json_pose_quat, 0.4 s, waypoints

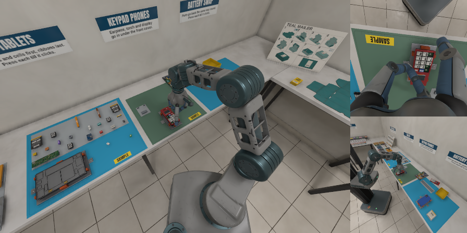R 512 208 76, 0 0 -100, -2 100 0, 0, tips 0 -7 157, 97 0 156, 0 8 158, -98 0 155. Base. Camera 13 171 692, 59 6 -81, 11 -99 0
{"arm": {"position": [0.512, 0.208, 0.076], "rotation": [0.001, -0.011, 1.000, -0.001], "gripper": 0.000, "thumb": [0.000, -0.007, 0.157], "index": [0.097, 0.000, 0.156], "middle": [0.000, 0.008, 0.158], "ring": [-0.098, 0.000, 0.155]}, "base": [0.000, 0.000, 0.000]}

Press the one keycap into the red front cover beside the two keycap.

{"arm": {"position": [0.494, 0.236, 0.076], "rotation": [0.001, -0.169, 0.986, -0.001], "thumb": [0.000, 0.013, 0.145], "index": [0.097, 0.000, 0.155], "middle": [0.000, -0.022, 0.136]}}
